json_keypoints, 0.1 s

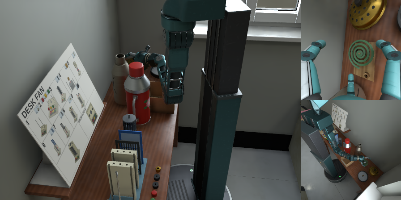R 225 -494 107, 46 -54 -71, -47 53 -71, 140, tips 0 -78 152, 68 39 152, -67 39 153. Base. Camera 353 1135 1094, -11 -79 -60, -99 16 -3
{"arm": {"points": [169.9, -429.5, 192.0, 262.6, -536.0, 163.3, 187.7, -451.3, 50.6], "thumb": [0.0, -78.2, 152.2], "index": [67.9, 39.2, 152.3], "middle": [-67.4, 38.9, 152.5]}, "base": [0.0, 0.0, 0.000]}

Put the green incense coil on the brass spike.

{"arm": {"points": [172.4, -432.2, 187.9, 265.2, -538.8, 159.3, 190.1, -453.9, 46.4], "thumb": [0.0, -78.6, 152.5], "index": [67.7, 39.0, 152.1], "middle": [-67.6, 38.7, 152.4]}, "base": [-0.1, 0.0, 0.000]}
